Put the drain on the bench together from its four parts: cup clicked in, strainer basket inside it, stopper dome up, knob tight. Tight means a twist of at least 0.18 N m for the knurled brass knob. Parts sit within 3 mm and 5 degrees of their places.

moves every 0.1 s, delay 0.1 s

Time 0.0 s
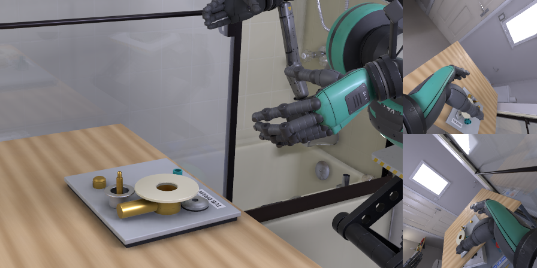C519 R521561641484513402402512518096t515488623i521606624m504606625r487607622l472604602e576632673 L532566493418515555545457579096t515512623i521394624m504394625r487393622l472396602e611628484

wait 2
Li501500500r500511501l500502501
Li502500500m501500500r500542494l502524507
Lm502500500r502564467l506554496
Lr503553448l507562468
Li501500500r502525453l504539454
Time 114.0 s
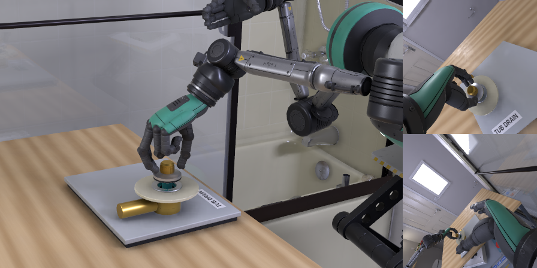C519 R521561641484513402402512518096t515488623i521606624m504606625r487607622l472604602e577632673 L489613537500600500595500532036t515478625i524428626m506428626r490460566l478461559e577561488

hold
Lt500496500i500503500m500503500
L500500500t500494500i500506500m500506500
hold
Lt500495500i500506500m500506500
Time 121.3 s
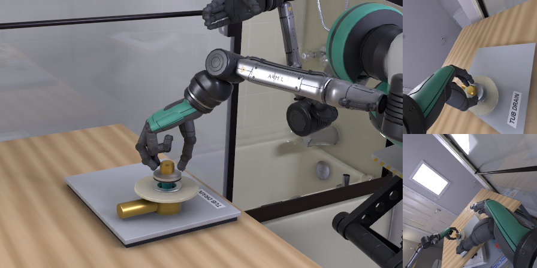C519 R521561641484513402402512518096t515488623i521606624m504606625r487607622l472604602e576632673 L490613537500600500598500480034t516477624i524429626m506428626r490459563l478460557e581566481

Lm500501500r500500502l500500502
L500495500t499505500i500495500m500495500r500500502
L500487500t500511500i500489500m500489500r500500502
L503475500500500503500t500516500i500484500m500484500
L507463500500500507500t500518500i500483500m500483500e511484492
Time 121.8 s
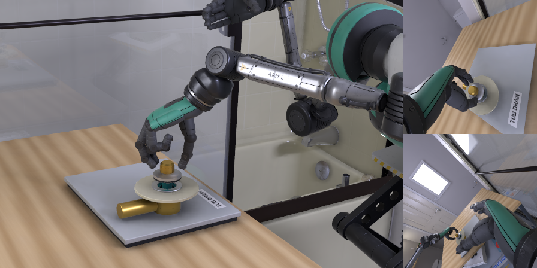C519 R521561641484513402402512518096t515488623i521606624m504606625r487607622l472604602e576632673 L489611537500600500598500480042t515481624i524424626m506424626r490459565l478461559e581565481

L512457499501500512500t500514500i500487500m500487500e519483485
L519461499501500516500
L523469499501500519500
L525476499501500519500
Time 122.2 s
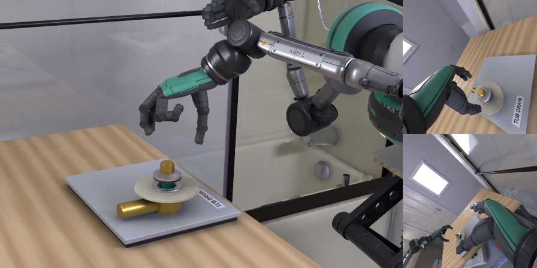C519 R521561641484513402402512518096t515488623i521606624m504606625r487607622l472604602e576632673 L495594537482598501596518480079t515500624i524406626m506406626r490459566l478460559e591559473

L522480499501501515500
L517483500501501510500
L510488500500500506500
L504494500
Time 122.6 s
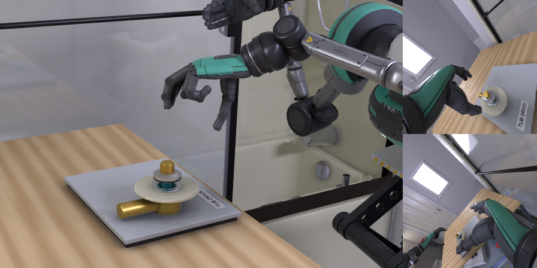C519 R521561641484513402402512518096t515488623i521606624m504606625r487607622l472604602e576632673 L501587537464593502591536480080t515501624i524406626m506406626r490459566l478460559e598560467

hold
hold
hold
hold
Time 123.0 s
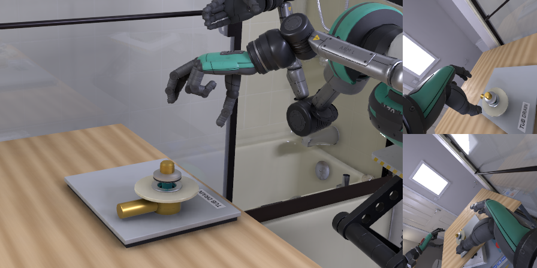C519 R521561641484513402402512518096t515488623i521606624m504606625r487607622l472604602e576632673 L502585537461592502590538480080t515501624i524406626m506406626r490459566l478460559e599560467

hold
hold
hold
hold
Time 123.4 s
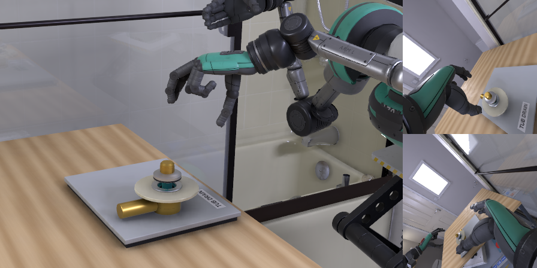C519 R521561641484513402402512518096t515488623i521606624m504606625r487607622l472604602e576632673 L502586537462592502590538480080t515501624i524406626m506406626r490459566l478460559e599560467

hold
hold
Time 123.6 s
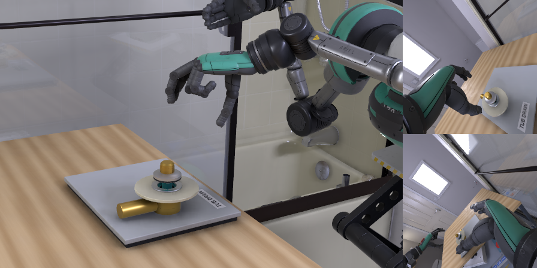C519 R521561641484513402402512518096t515488623i521606624m504606625r487607622l472604602e576632673 L502586537462592502590538480080t515501624i524406626m506406626r490459566l478460559e599560467

hold
hold
L500500500
done
